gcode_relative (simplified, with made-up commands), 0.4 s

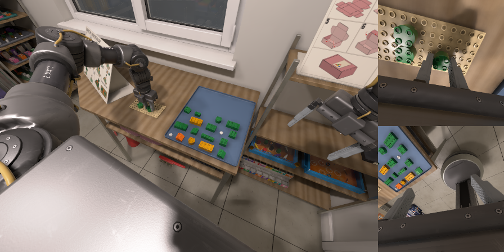R 466 -132 287, -5 21 -98, -32 -93 -19, 110. L 509 521 27, 0 0 -100, 8 -100 0, 30. Camera 113 37 621, 53 31 -79, 51 -86 0

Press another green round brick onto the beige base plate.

T1 G91 G1 X0.0 Y-0.1 Z0.0
T2 G91 G1 X0.1 Y-0.1 Z-3.8 A0.0 B0.0 C0.0 S20.1
